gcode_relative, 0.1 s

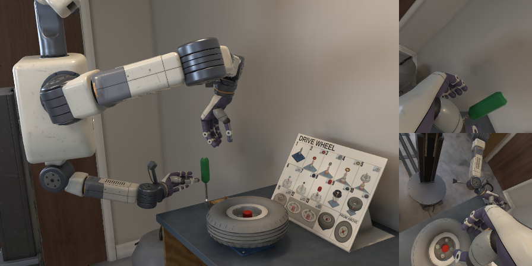R 498 -71 1192, 23 -26 -94, -62 71 -34, 39, tips 15 19 125, 21 73 126, 4 74 126, -12 75 121, -28 77 109. L 482 279 967, 100 6 -3, 6 -100 6, 70, tips 15 -5 124, 21 -90 125, 4 -89 125, -13 -90 121, -27 -88 109. Base. Camera 85 -1429 1562, 24 94 -24, 96 -26 -6

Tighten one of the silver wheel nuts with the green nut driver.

T1 G91 G1 X0.0 Y0.0 Z0.0 A0.0 B0.0 C0.0 S38.8
T2 G91 G1 X0.0 Y0.0 Z0.0 A0.0 B0.0 C0.0 S69.7
